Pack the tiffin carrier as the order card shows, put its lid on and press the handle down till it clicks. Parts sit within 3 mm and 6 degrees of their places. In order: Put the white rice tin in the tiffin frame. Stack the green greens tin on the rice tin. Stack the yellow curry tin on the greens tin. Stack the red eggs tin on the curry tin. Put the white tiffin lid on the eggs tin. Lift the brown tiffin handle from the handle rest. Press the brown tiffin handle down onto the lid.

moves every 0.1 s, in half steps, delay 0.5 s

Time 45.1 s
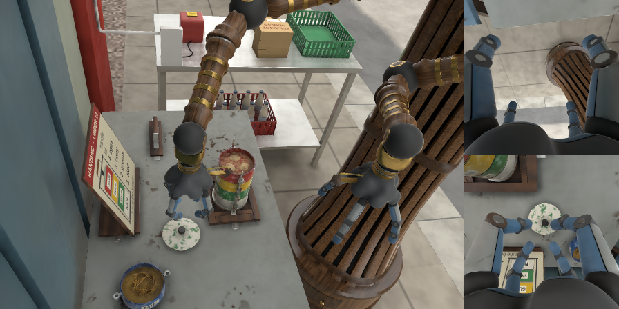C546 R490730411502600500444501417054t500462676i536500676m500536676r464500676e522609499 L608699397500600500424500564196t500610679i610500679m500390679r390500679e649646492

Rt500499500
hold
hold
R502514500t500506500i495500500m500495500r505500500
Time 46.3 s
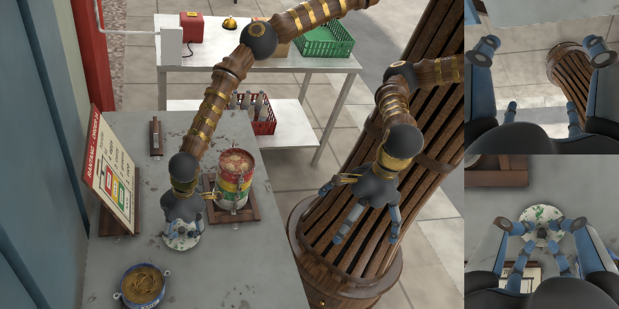C546 R487751408501600500443501418043t500469679i532500679m500532679r468500679e531625486 L608699397500600500424500564196t500610679i610500679m500390679r390500679e649646492

Rt500520487i473500482m500473482r527500482
Rt500521487i472500481m500473481r527500481
R504500501t500518489i475500484m500476484r524500484
R504480501t500518489i474500483m500474483r525500484e492486500
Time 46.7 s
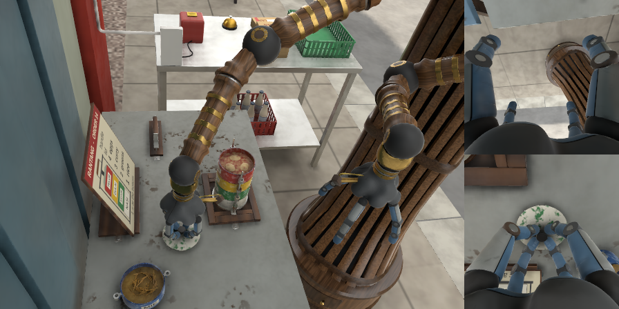C546 R487753408500600500444500417021t500480679i521500679m500521679r479500679e533628484 L608699397500600500424500564196t500610679i610500679m500390679r390500679e649646492

R505454503t500519489r526500483e477468517
R508416508e463446543
R518390519e457432562
R530376532e456424574
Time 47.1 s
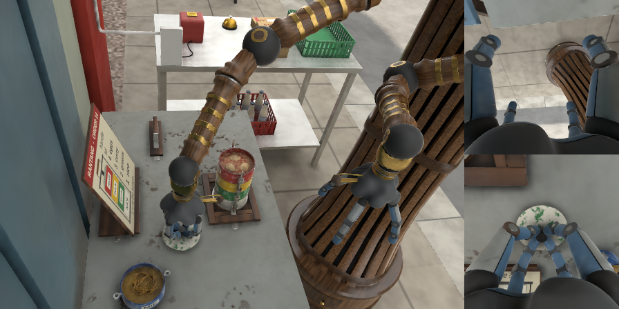C546 R487754408500600500444500417017t500482678i519500678m500519677r482500677e533628484 L608699397500600500424500564196t500610679i610500679m500390679r390500679e649646492

R541376543e463424580
R547380546t500518489i475499483m501474483r525500484e470424575
R547382546e478428569
R550384551e484430568
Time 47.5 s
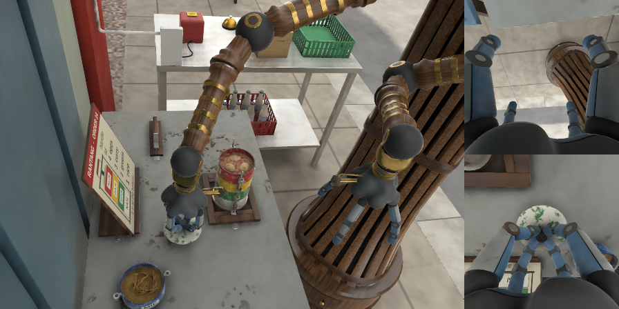C546 R488742409499600500444499417017t500482678i519500678m500519677r482500677e528621490 L608700397500600500424500564196t500610679i610500679m500390679r390500679e649646492

R553388556e490430570
R566408567e497440575
R578430580e504454581
R584460588e509470582
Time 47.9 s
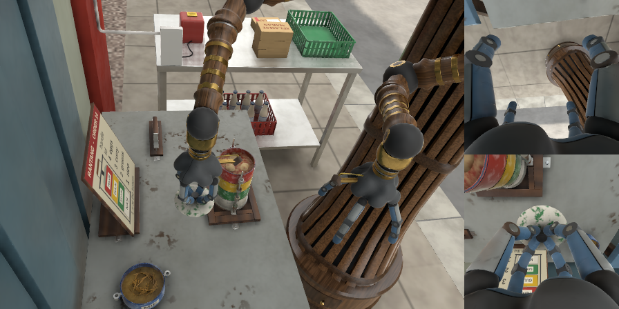C546 R496716418498600499444499417017t500482678i519500678m500519677r482500677e519602509 L608699397500600500424500564196t500610679i610500679m500390679r390500679e649646492

R584484588e513484575
R568508569e512500554
R547524546e509514533
R526538522e504524509
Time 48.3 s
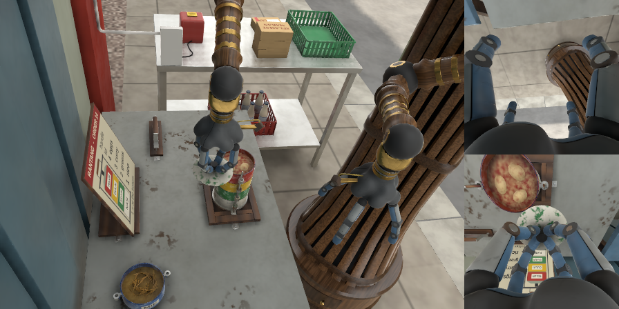C546 R509695432499600499444499417017t500482678i519500677m500519677r482500677e517586526 L608699397500600500424500564196t500610679i610500679m500390679r390500679e649646492

R511542507
R506530501
R504512501
hold
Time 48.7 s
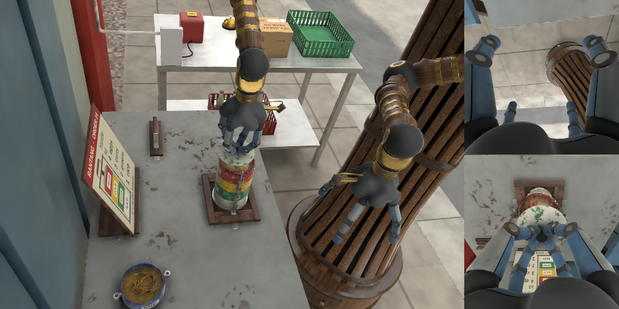C546 R524693448499600499444499417017t500482678i519500677m500519677r482500677e519581543 L608699397500600500424500564196t500610679i610500679m500390679r390500679e649646492

hold
R504498501
Rr524499484
hold
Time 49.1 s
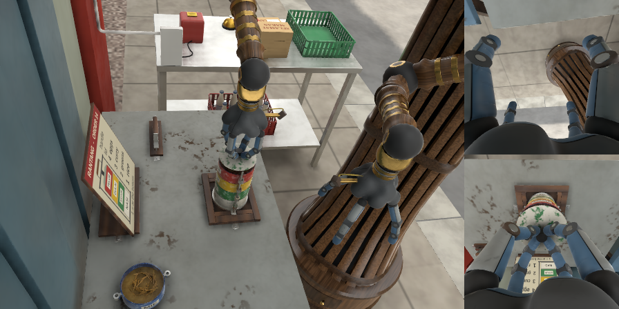C546 R526701450500600500444500417017t500482678i519500677m500519677r482500677e520586544 L608700397500600500424500564196t500610679i610500679m500390679r390500679e649646492

hold
R502500499
R502502499
R502510499
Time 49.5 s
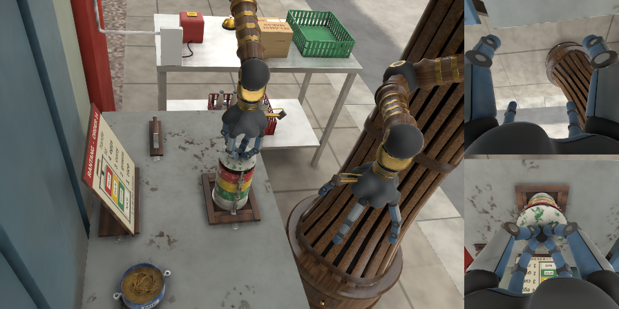C546 R526701450500600500444500417017t500482678i519500677m500519677r482500677e520587544 L608699397500600500424500564196t500610679i610500679m500390679r390500679e649646492

R502516500
R504516501
R504514501
hold
R502502500
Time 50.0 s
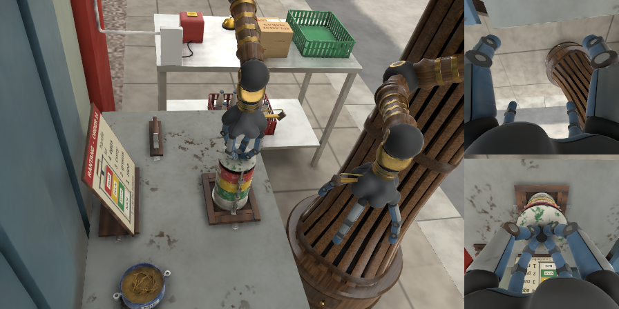C546 R526702450500600500444500417017t500482678i519500677m500519677r482500677e520587544 L608699397500600500424500564196t500610679i610500679m500390679r390500679e649646492

Rt500519489i474499483r525498483
hold
Rt500515492i480499488m501479488r520499488
Rt500505497i493500496m500493496r507500496
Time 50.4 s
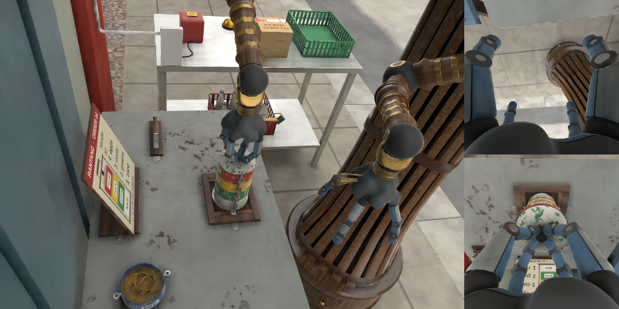C546 R526706450500600500444500417017t500482678i519500677m500519677r482500677e520590543 L608699397500600500424500564196t500610679i610500679m500390679r390500679e649646492

R502500500t500499500i501500500m500501500r499500500
Rt500499500i501500500m500501500r499500500
Rt500498500i501500500m500501500r499500500
Rt500498500i502500500m500502500r498500500
R504498501t500494500i506500500m500506500r494500500
R504496501t500486500i514500500m500514500r486500500
R502490500t500481501i518500501m500518501r482500501
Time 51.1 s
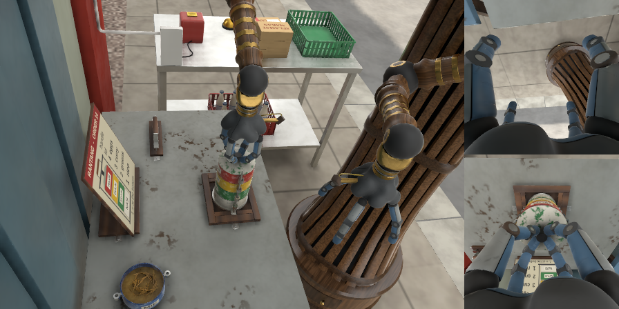C546 R526706450500600500444500417020t500481678i520500678m500520678r480500678e520590543 L608699397500600500424500564196t500610679i610500679m500390679r390500679e649646492

R502472500t500482501i519500501m500519501r481500501e498482500
R499454504t500483501i518500501m500518501r482500501e499468506
R483438521500494500500t500484500i518500500m500518500r482500500e504456528
R460436540500488500500t500483500i518500500m500518500r482500500e510448545
R432460562500482498500t500483500i518500500m500518500r481500500e517464559
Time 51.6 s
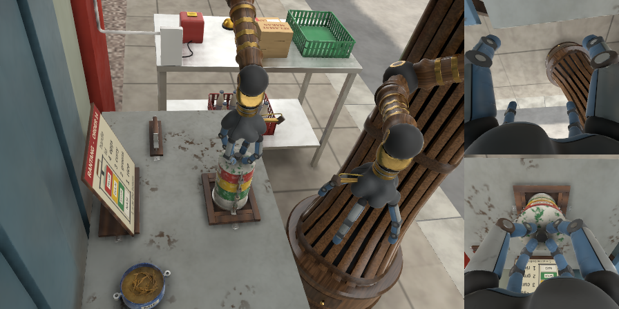C546 R526705450500600500444500417040t500470678i530500678m500529678r471500678e520590543 L608699397500600500424500564196t500610679i610500679m500390679r390500679e649646492

R414490578500476498500t500483500i518500500m500518500r481500500e521482560
R408508587500474500500t500483500i518500500m500518500r481500500e522490556
R408510587500474500500t500484500i517500500m500517500r483500500e521496552
R408520583500474502500e520508544
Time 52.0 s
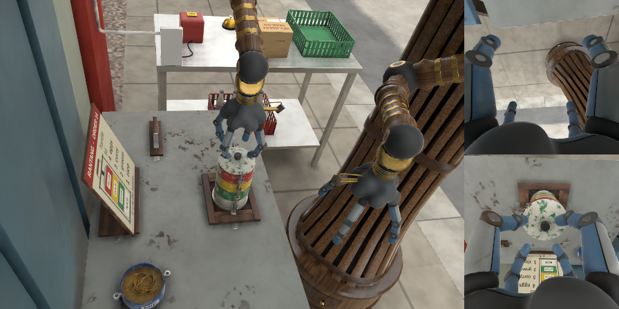C546 R522695453499600500446500416085t500447679i552500679m500552679r448500679e520583546 L608700397500600500424500564196t500610679i610500679m500390679r390500679e649646492

R411532580500474502500e515520532
R416546577501476502500e510532519 Le496498499
R420558576501476502500e507542512
R423564574501474502500m500501500e505548503
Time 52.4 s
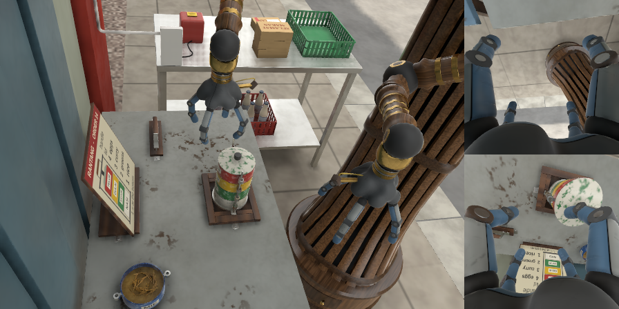C546 R503693470501600500462500407130t500424679i575500679m500574679r425500679e524577559 L608699397500600500424500564196t500610679i610500679m500390679r390500679e649646492

R423568572500474502500e503556497
R421566572500474502500e502558490
R423568572501474502500e500564482
R424564568501476504500e500564475
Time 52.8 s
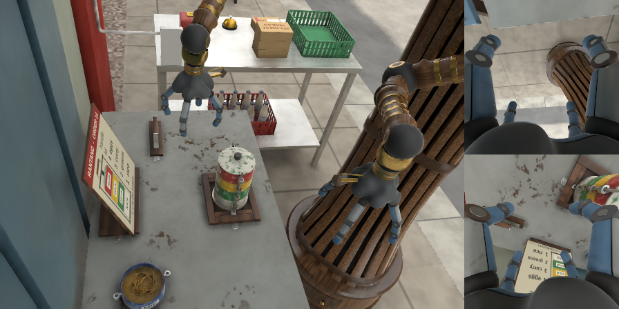C546 R484702487501600500481500402145t500417679i583500679m500582679r417500679e528581567 L608699397500600500423500564196t500610679i610500679m500390679r390500679e648646492

R430562564501478504500e498564467
R445554551501482504500e498558465
R463544534501488504500e498548467
R484526517501494504500
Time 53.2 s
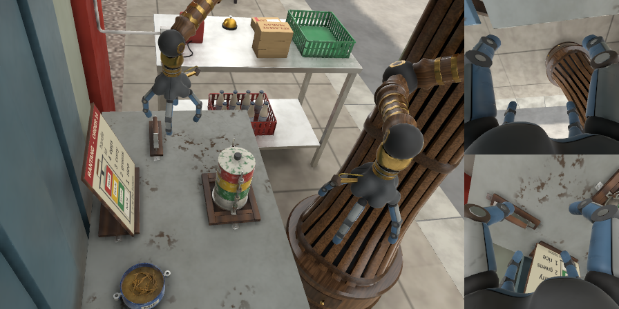C546 R466717503502600499501499400146t500417679i583500679m500583679r417500679e529591567 L608699397500600500424500564196t500610679i610500679m500390679r390500679e648646492

R497510505
R502500499501500502500
R504498499
hold
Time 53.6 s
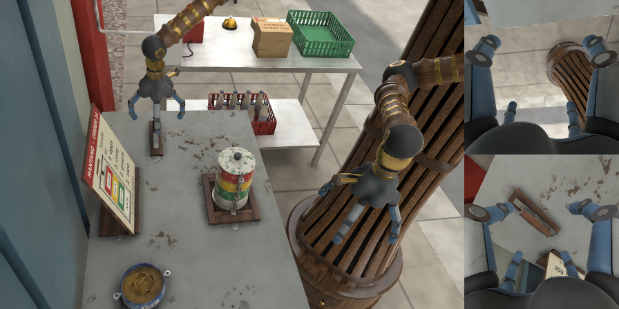C546 R451730516502600499517499401146t500417679i583500679m500583679r417500679e529604562 L608699397500600500424500564196t500610679i610500679m500390679r390500679e649646492

hold
hold
hold
R502496499
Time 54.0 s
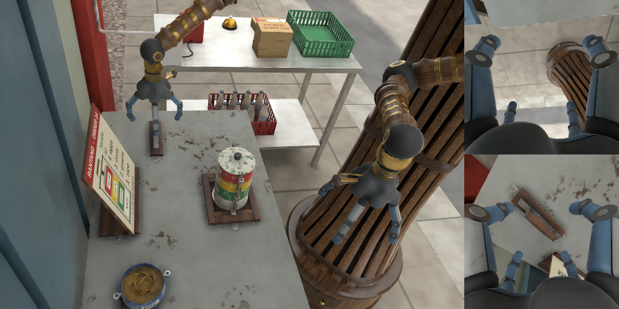C546 R450733517500600500519500402146t500417679i583500679m500583679r417500679e529608560 L608699397500600500424500564196t500610679i610500679m500390679r390500679e649646492

R503496497
hold
R504496499
R504496501
hold
R504512501t500506500i494500500m500494500r506500500
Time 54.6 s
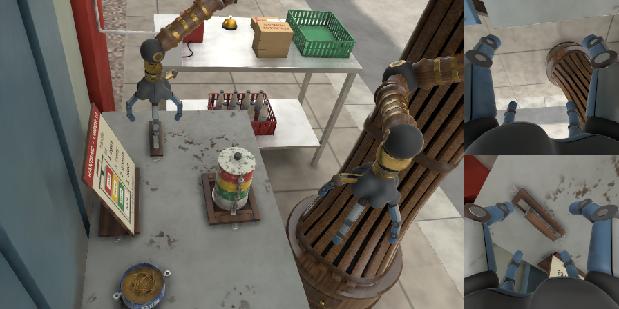C546 R450733517500600500518500402146t500417679i583500679m500583679r417500679e529608560 L608699397500600500424500564196t500610679i610500679m500390679r390500679e648646492

R504538501t500511500i489500500m500489500r511500500
R502558500500498500500t500511500i488500500m500488500r512500500
R502564499t500507500i488500500m500488500r512500500
R504552501t500504500i488500500m500488500r512500500e501542459
R504530501t500505500i488500500m500488500r512500500
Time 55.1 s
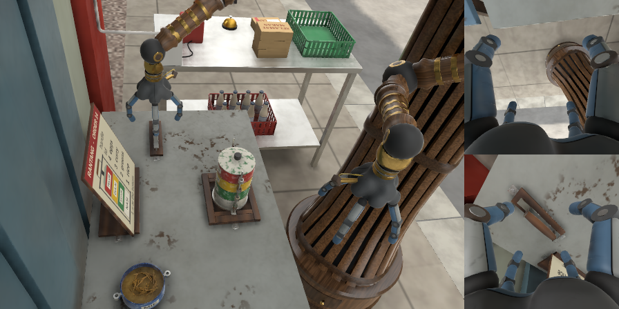C546 R450733517500600500518500402146t500417679i583500679m500583679r417500679e529607560 L608699397500600500424500564196t500610679i610500679m500390679r390500679e648646492

R501510502t500510500i495500500m500495500r505500500
Rt500512500i495500500m500495500r505500500
R504498501t500502499i495500499m500494499r505500499
Rt500509497i479500495m500478495r521500495
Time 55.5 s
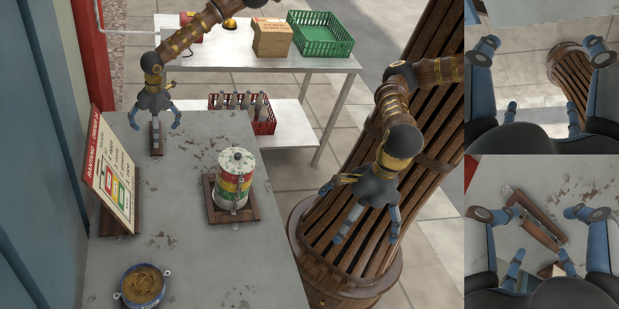C546 R450746517501600499519499402119t500429679i568500679m500569679r432500679e530617554 L608699397500600500424500564196t500610679i610500679m500390679r390500679e648646492

Rt500522493i464500487m500461487r536500487
Rt500528491i464500485m500458484r536500485
R504484501t500522494i484500494m500465488r516500494
R504466501t500523495i500500503m500467491r500500503
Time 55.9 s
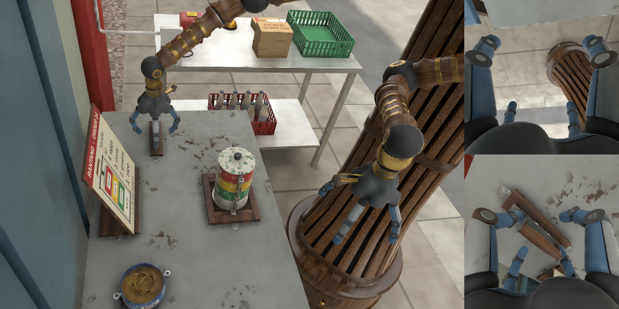C546 R450749517500600500519500402103t500439679i560500679m500562679r440500679e530620551 L608699397500600500424500564196t500610679i610500679m500390679r390500679e649646492

R509438496t500516497i514500509m500475495r486500509
R520412486t500512499i516500508m500481497r484500508e491438539
R538402468t500509499i515500506m500485498r485500506
R559410448t500508499i512500503m500488498r488500503
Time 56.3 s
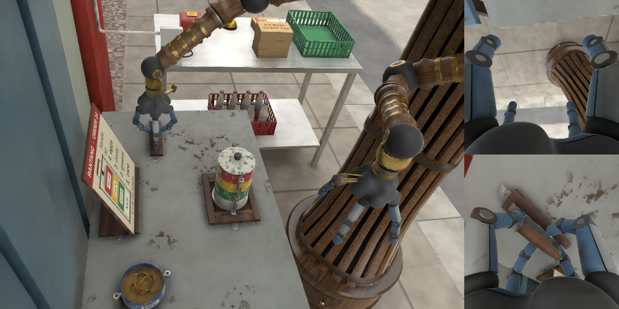C546 R450749517500600500519500402099t500439678i523500666m500558678r477500666e530620551 L608700397500600500424500564196t500610679i610500679m500390679r390500679e649646492

R575418435t500506499i509500502m500491498r491500502e496438526
R578422432t500505499i507500501m500492498r493500501e496440518
R578424432i506500501m500493498r494500501e497446512
R580424432t500504499i504500501m500493499r496500501e493450503
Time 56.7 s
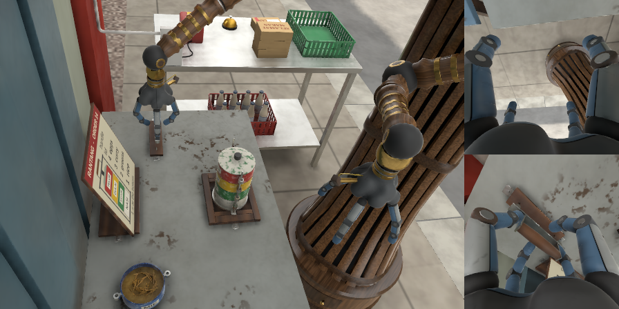C546 R452735515499600500519500402100t500438679i536500675m500558679r464500675e529610559 L608699397500600500424500564196t500610679i610500679m500390679r390500679e649646492

R580424432t500508499i499500500m500490498r501500500e493452496
R580424431t500511498i493500498m500485497r507500498e492454490
R578422430t500513497i490500497m500482496r510500497e491454488 Le498498500
R580424431t500511498i493500498m500483496r507500498e490458483
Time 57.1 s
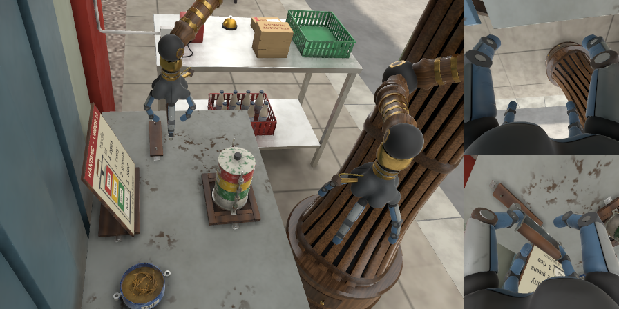C546 R467718502499600500519500402101t500438679i547500677m500559679r453500677e529594567 L608699397500600500424500564196t500610679i610500679m500390679r390500679e648646492

R582434429t500509498i500500501m500485497r500500501e489466477
R586446424t500507499i505500502m500488498r495500502e485474468
R593470421t500505499i507500502m501490498r493500502e480490454
R593484417t500504499i506500501m500492498r494500501
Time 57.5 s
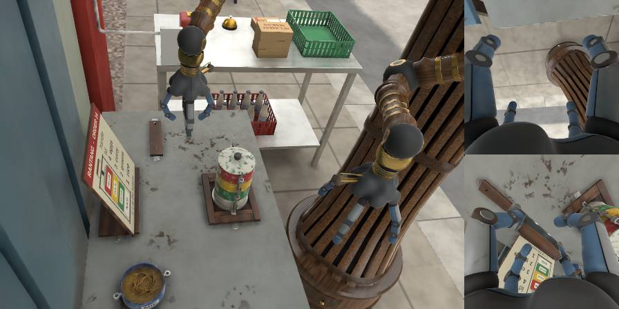C546 R484702487499600500519500402101t500438679i545500677m500559679r455500676e528582568 L608699397500600500424500564196t500610679i610500679m500390679r390500679e649645492

R593494419t500504500i505500501m500492499r495500501
R590498423t500506499i501500500m500491498r499500500e477514439
R574504437t500510499i496500499m500487498r504500499
R553514457t500513498i492500498m500484497r508500498
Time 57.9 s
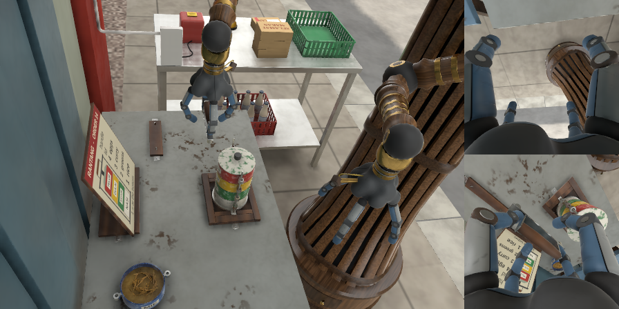C546 R502690472499600500519500402101t500438679i544500677m500559679r456500677e526573563 L608699397500600500424500564196t500610679i610500679m500390679r390500679e649646492

R532518477t500512498
R514512493t500508499i498500500m500485497r502500500
R504504499t500506499i503500501m500488498r496500501
Rt500505499i506500501m500490498r494500501
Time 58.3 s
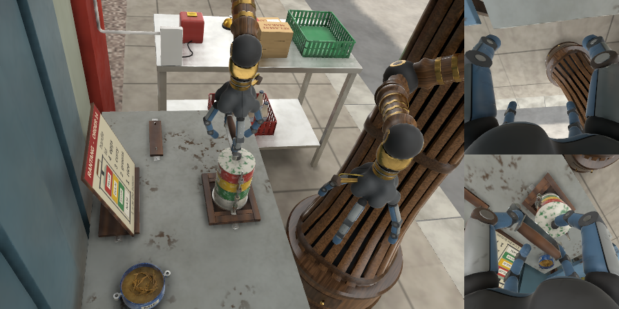C546 R521689455500600500519500402101t500437679i549500678m500559679r451500678e521574551 L608699397500600500424500564196t500610679i610500679m500390679r390500679e649645492

Rt500504499i506500501m500492498r494500501
Ri505500501r495500501
Rr497500501
R504498499t500510498i497500499m500488497r504500499
